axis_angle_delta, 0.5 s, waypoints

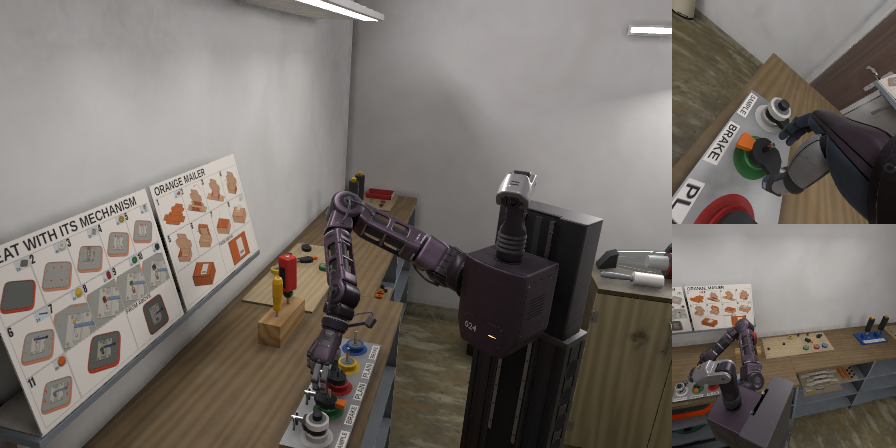R 463 -167 85, 0 0 -100, 91 42 0, 52, tips 12 8 104, 20 72 105, 5 72 105, -8 33 54, -18 33 48. Base. Camera 1121 630 817, -61 -73 -32, -78 63 4

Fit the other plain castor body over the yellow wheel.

position: -10.7 -16.7 0.5; rotation: -0.01 -0.01 -1.00 18.6; gripper: 5.2; thumb: 0.0 0.0 0.0; index: 0.0 0.0 0.0; middle: 0.0 0.0 0.0; ring: 0.0 0.1 0.1; little: 0.1 -0.1 0.1
base: 0.0 0.0 0.0
